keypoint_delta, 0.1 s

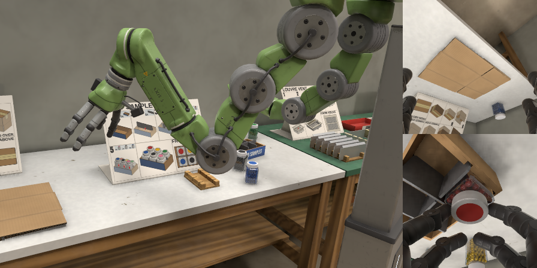R 175 503 1592, 2 92 39, -100 0 5, 38, tips 18 -27 147, 18 28 147, -18 11 143, -18 -11 143. L -258 292 858, -46 89 6, -27 -8 -96, 126, tips 18 74 147, 18 -74 147, -18 -74 147, -18 74 147. Base. Camera 594, 2 30 95, 100 -7 0

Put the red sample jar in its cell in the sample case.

R500501500505501499496501500t500500500i500501500m500501500r500499500 L500500500500500500500500500 B500500500
